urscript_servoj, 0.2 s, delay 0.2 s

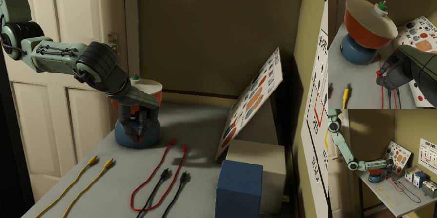R joints 21 14 81 37 -93 -85, 555 -50 93, 0 0 -100, 39 92 0, 1, tips 19 42 149, 22 71 150, 8 54 76, -14 51 68. Torso joints 800. Base. Camera 900 -730 485, -34 86 -38, 93 36 -1
servoj([0.3668, 0.2421, 1.4217, 0.6469, -1.6277, -1.4916])
rq_move(252)
set_thumb([0.019, 0.042, 0.149])
set_index([0.022, 0.071, 0.150])
set_middle([0.008, 0.054, 0.076])
set_ring([-0.014, 0.051, 0.068])
set_torso([0.800])
set_base([0.000, 0.000, 0.0000])

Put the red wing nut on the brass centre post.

servoj([0.3671, 0.2462, 1.3965, 0.6465, -1.6122, -1.5037])
rq_move(255)
set_thumb([0.020, 0.053, 0.145])
set_index([0.023, 0.060, 0.147])
set_torso([0.818])
set_base([0.000, 0.000, 0.0001])
